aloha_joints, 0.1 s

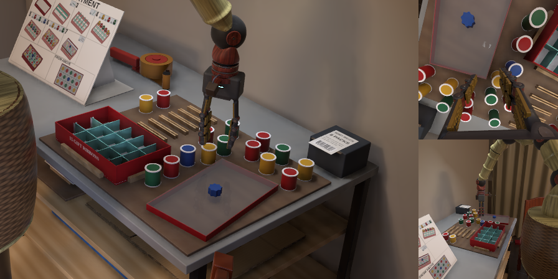R joints 33 34 33 77 0 36 -55, 550 -340 100, -1 1 -100, -36 93 1, 53. Torso joints 331. Base. Camera -626 -1236 913, 69 54 -49, 64 -76 7
[0.582, 0.593, 0.583, 1.352, 0.008, 0.623, -0.959, 0.40, 0.331, 0.000, 0.000, 0.000]

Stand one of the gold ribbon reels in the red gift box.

[0.605, 0.705, 0.519, 1.217, 0.009, 0.704, -1.095, 0.40, 0.331, 0.000, 0.000, 0.000]
